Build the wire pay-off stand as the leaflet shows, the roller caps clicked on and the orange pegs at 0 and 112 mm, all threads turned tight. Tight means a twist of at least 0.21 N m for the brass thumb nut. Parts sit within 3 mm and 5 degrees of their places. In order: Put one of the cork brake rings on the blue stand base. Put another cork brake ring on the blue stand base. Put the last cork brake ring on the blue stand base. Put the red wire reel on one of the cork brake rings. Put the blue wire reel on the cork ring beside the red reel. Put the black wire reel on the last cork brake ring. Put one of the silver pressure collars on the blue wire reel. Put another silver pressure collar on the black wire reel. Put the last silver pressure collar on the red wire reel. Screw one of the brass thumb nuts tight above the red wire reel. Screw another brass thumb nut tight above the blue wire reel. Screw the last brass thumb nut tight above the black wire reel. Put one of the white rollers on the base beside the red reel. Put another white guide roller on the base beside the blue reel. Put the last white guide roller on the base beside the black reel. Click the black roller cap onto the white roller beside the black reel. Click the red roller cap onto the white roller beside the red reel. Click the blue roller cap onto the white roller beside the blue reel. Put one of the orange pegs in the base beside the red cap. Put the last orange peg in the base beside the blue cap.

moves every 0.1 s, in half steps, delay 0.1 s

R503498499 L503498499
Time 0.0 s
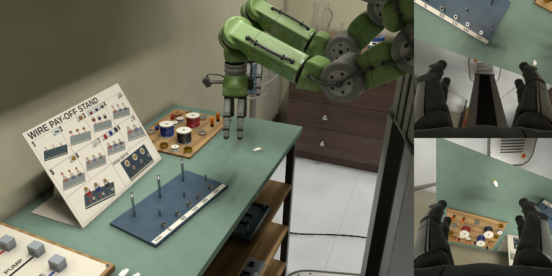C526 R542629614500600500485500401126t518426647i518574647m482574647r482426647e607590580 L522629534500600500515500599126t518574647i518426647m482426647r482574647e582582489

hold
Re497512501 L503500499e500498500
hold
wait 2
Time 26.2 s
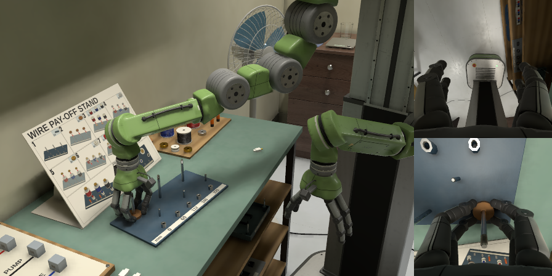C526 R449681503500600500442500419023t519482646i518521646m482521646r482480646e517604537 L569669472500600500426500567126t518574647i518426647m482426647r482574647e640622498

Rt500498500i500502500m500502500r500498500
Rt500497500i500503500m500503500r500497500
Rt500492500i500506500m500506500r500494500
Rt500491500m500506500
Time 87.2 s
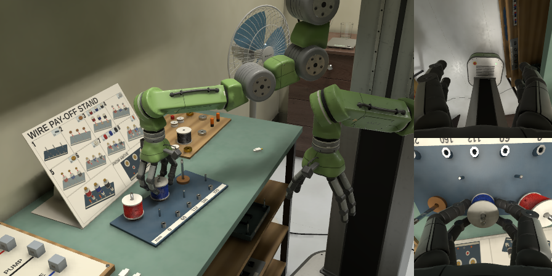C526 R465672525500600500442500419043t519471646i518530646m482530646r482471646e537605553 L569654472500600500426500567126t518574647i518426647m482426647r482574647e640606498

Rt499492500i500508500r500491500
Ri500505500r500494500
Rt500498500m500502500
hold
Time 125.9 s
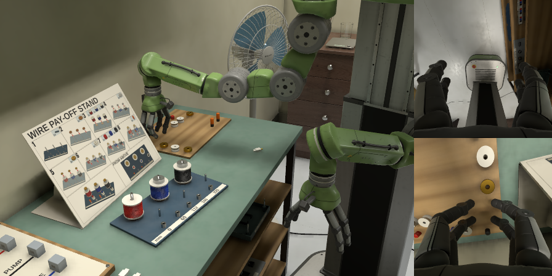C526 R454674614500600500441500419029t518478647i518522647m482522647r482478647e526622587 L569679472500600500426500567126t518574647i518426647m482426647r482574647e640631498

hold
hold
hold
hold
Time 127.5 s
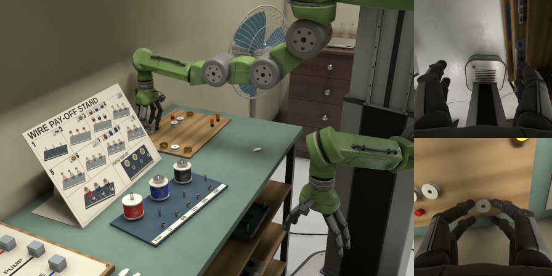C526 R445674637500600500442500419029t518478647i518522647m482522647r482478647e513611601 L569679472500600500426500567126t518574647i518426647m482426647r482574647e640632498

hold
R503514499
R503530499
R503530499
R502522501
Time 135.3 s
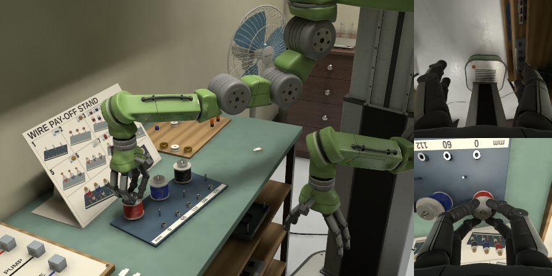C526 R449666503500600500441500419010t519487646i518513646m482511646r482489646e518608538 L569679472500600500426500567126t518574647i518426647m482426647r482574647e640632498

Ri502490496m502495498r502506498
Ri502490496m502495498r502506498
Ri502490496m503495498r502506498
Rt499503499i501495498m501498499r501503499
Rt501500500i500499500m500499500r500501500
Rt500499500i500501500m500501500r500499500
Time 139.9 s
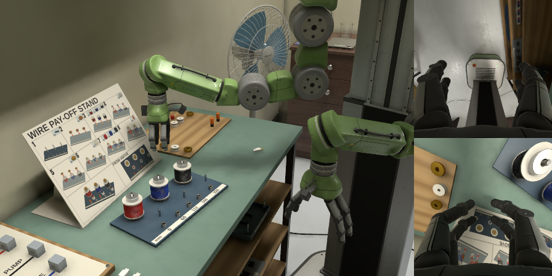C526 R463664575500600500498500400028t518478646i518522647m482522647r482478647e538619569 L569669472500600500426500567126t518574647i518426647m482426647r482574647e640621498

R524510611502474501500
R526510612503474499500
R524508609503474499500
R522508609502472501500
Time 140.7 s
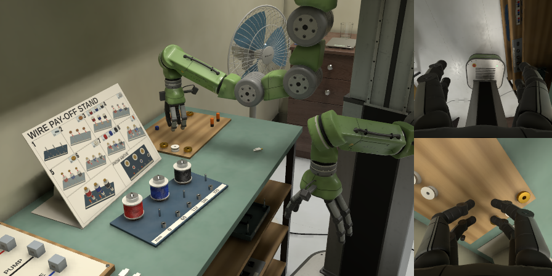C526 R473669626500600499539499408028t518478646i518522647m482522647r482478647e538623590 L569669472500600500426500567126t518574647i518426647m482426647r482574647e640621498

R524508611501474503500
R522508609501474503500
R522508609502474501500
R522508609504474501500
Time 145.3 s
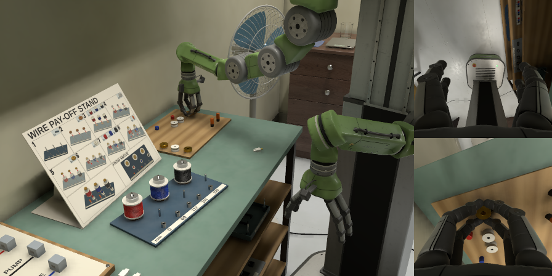C526 R482679677500600500574500433000t519494645i518509646m482507646r482493646e533615619 L569669472500600500426500567126t518574647i518426647m482426647r482574647e640621498

R498424482500498500500
R491426457500496500500
R484446427500492500500
R477466406498490499500
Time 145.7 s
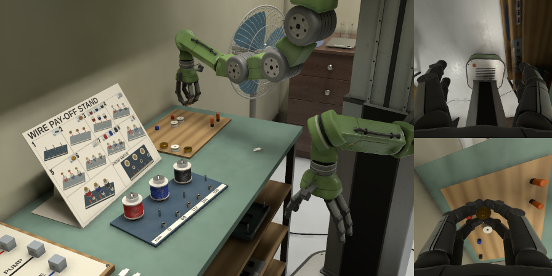C526 R480665670499600501575501434000t519494646i518509646m482507646r482493646e534614616 L569669472500600500426500567126t518574647i518426647m482426647r482574647e640621498

R474480396499492497500
R473486394499492497500
R473488392498490499500
R473486392498490499500
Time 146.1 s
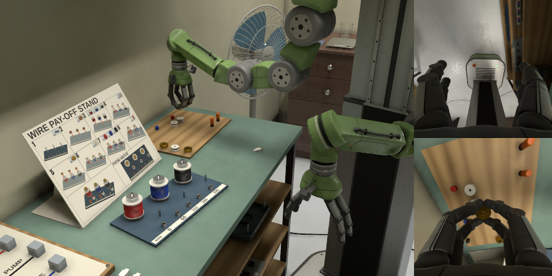C526 R474661646499600501580501440000t519494646i518509646m482507646r482493646e534618600 L569669472500600500426500567126t518574647i518426647m482426647r482574647e640621498

R475486392496492499500e498506451 Le500498500
R473486392496492499500e496500454
R473488392498490499500e499488453 Le498506499
R475486392498490499500
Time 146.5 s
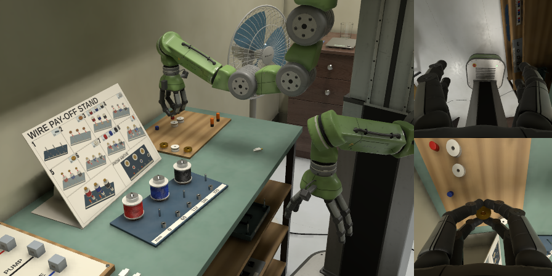C526 R468658622499600501584501446000t519494646i518509646m482507646r482493646e534618589 L569669472500600500426500567126t518574647i518426647m482426647r482574647e640621498

R475488392498492499500
R474486394498492499500
R474486394498490499500
R474486394498490499500
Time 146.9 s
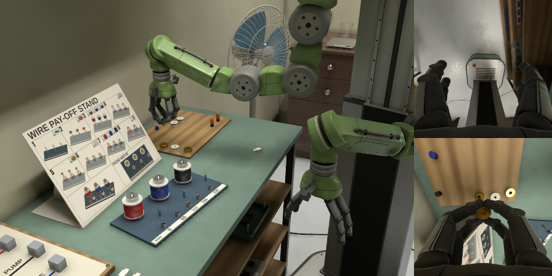C526 R462656599500600500588500452000t519494646i518509646m482507646r482493646e533615580 L569669472500600500426500567126t518574647i518426647m482426647r482574647e640622498

R474484394497492501500
R474484394497492501500
R476486395500490500500
R476486395500490500500
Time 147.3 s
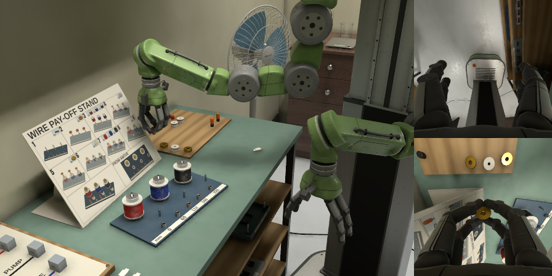C526 R457653579500600500590500457000t519494646i518509646m482507646r482493646e531613573 L569669472500600500426500567126t518574647i518426647m482426647r482574647e640622498

R474484394497492501500
R477486399497492501500
R479486411499492502500
R484488429499494502500
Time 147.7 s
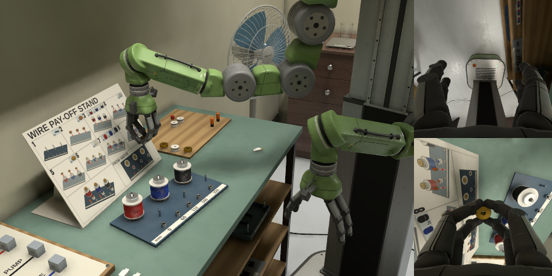C526 R451651557500600500593500463000t519494646i518509646m482507646r482493646e526609564 L569669472500600500426500567126t518574647i518426647m482426647r482574647e640622498

R491492453
R496494473498498499500
R501496490
hold
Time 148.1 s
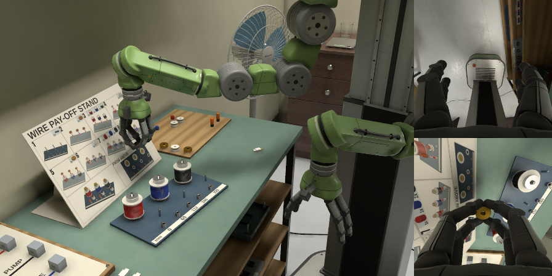C526 R449650547500600500594500465000t519494646i518509646m482507646r482493646e523606559 L569669472500600500426500567126t518574647i518426647m482426647r482574647e640622498

R504498501499500502500
hold
R502496501
hold
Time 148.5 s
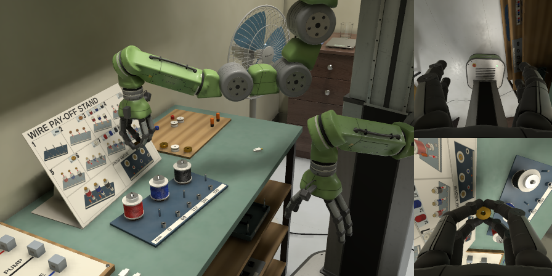C526 R449650547500600500594500465000t519494646i518509646m482507646r482493646e523607559 L569669472500600500426500567126t518574647i518426647m482426647r482574647e640622498

R502498501 L502500501
R504508501e498508499 L502510501e499510497
R504524501e500520500 L504526501e499524497
R504538499e500532500 L504538501e500532500
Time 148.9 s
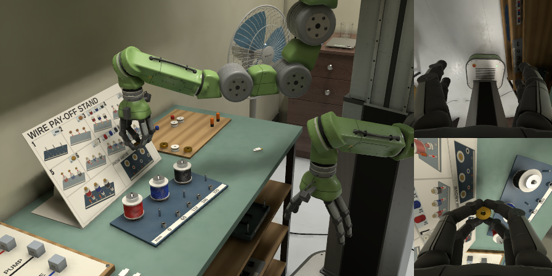C526 R449652548500600500594500465000t519494646i518509646m482507646r482493646e523609559 L569672472500600500426500567126t518574647i518426647m482426647r482574647e640624498

R503534499e500534500 L503536499e500532500
R502528501e498530499 L503532499e498532499
R502520501e496526501 L502522501e497528497
Re496516499 Le497518497
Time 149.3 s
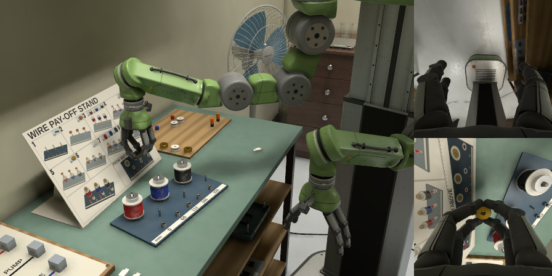C526 R449659548500600500594500465000t519494646i518509646m482507646r482493646e523614559 L569679472501600500426500567126t518574647i518426647m482426647r482574647e640630498

hold
hold
hold
hold
R503496480500498500500
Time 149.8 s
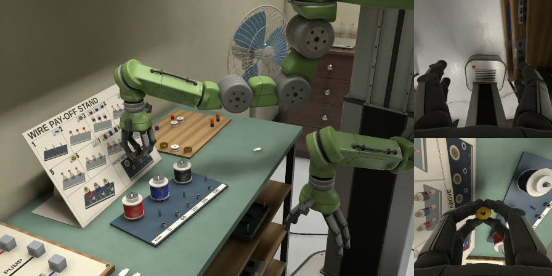C526 R449659548500600500594500465000t519494646i518509646m482507646r482493646e523616559 L569679472500600500426500567126t518574647i518426647m482426647r482574647e640632498

R504492457500496500500
R505490430500494500500
R503488410500492500500
R502486399500492500500
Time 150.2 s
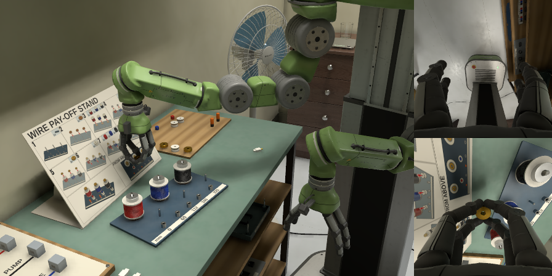C526 R449659539500600500595500468000t519494646i518509646m482507646r482493646e522615555 L569679472500600500426500567126t518574647i518426647m482426647r482574647e640632498

R504486396500492500500
R505486398500492500500
R505486405499492502500
R504490419499494502500
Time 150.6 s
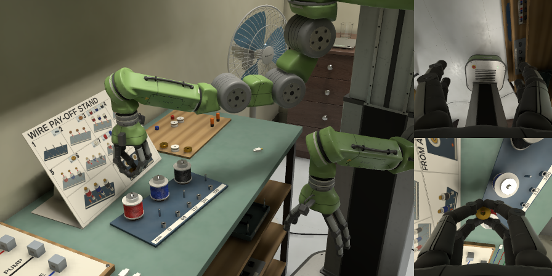C526 R449656514501600501597500474000t519495645i518509646m482506646r482494646e518608542 L569679472500600500426500567126t518574647i518426647m482426647r482574647e640632498

R504498438499494502500
R504508463
R503516486
R503512499
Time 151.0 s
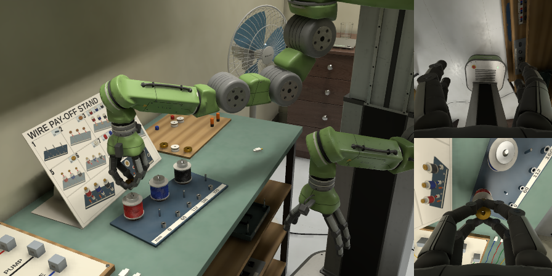C526 R449656503500600501597500478000t519495645i518509646m482506646r482494646e517607537 L569679472500600500426500567126t518574647i518426647m482426647r482574647e640632498

hold
hold
hold
hold
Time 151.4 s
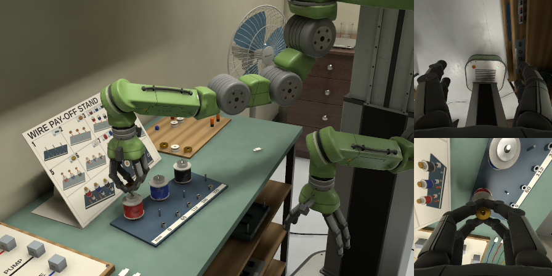C526 R449658502500600500597500478000t519495645i518509646m482506646r482494646e517608537 L569679472500600500426500567126t518574647i518426647m482426647r482574647e640632498

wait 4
R504498501
hold
hold
hold
R504506501
R504516501
R504516501
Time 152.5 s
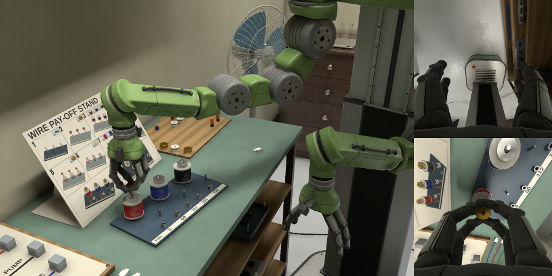C526 R449660503500600500597500478000t519495645i518509646m482506646r482494646e518609537 L569679472500600500426500567126t518574647i518426647m482426647r482574647e640632498

R502510501
R504506501
R504508501
hold
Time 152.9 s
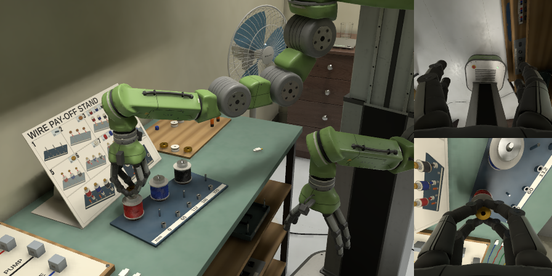C526 R449662503499600500597501478000t519495645i518508646m482506645r482494645e518610537 L569679472500600500426500567126t518574647i518426647m482426647r482574647e640632498

hold
R502500501
R502494501
R502494501
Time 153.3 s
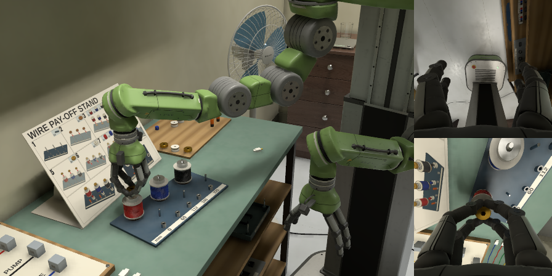C526 R449661503499600500597501478000t519495645i518509646m482506645r482494645e518610537 L569679472500600500426500567126t518574647i518426647m482426647r482574647e640632498

R503494499
hold
R504498501
R504502501
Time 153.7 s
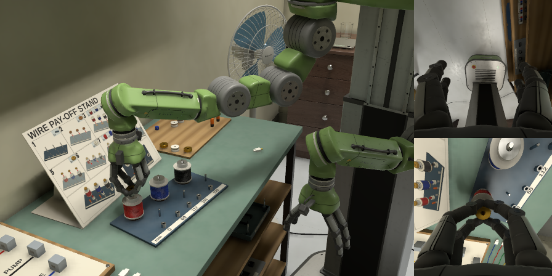C526 R449661503500600500597500478000t519495645i518509646m482506645r482494646e518609537 L569679472500600500426500567126t518574647i518426647m482426647r482574647e640632498

R502504501
R502506501
R502506501
R504504501
